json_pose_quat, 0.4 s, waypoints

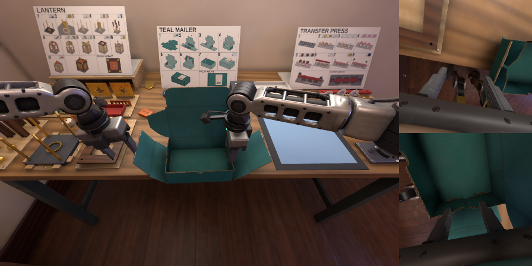R 440 -80 900, 1 0 -100, 100 10 1, 52. L 393 251 929, 2 -17 -98, 9 -98 17, 69. Base. Head 3 48. Camera 116 4 1337, 67 3 -74, 5 -100 0
{"right": {"position": [0.440, -0.080, 0.900], "rotation": [0.004, 0.671, 0.741, 0.001], "gripper": 0.052}, "left": {"position": [0.393, 0.251, 0.929], "rotation": [0.087, 0.995, 0.047, 0.004], "gripper": 0.069}, "base": [0.000, 0.000, 0.000], "head": [0.052, 0.837]}

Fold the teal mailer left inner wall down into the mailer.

{"right": {"position": [0.441, -0.081, 0.890], "rotation": [-0.003, 0.671, 0.741, -0.002], "gripper": 0.053}, "left": {"position": [0.402, 0.182, 0.953], "rotation": [0.081, 0.996, 0.048, 0.002]}, "head": [0.054, 0.837]}
